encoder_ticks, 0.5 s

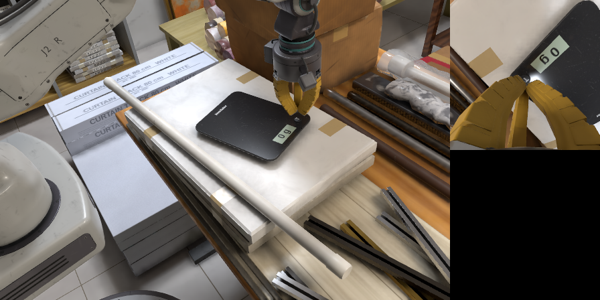R joints 10 61 65 54 -79, 598 -99 142, 1 0 -100, -93 36 -1, 1. Torso joints 514. Camera 104 -540 664, 41 61 -68, 75 -65 -13
2167,2740,2789,2659,1146,1,514

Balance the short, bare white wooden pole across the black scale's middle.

2160,2701,2854,2635,1135,41,515
